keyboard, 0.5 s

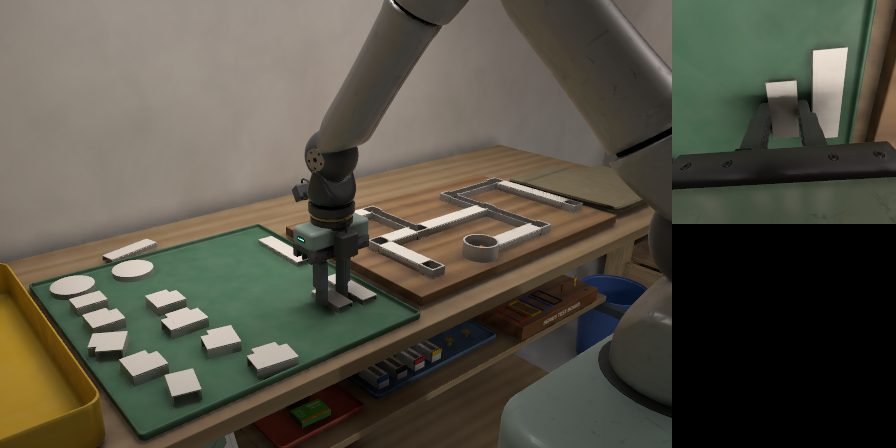R -4 458 866, 1 100 0, 78 0 62, 29. Camera 477, 0 37 93, 100 -1 0

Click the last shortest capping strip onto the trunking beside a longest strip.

> d14 r45 w19 x9
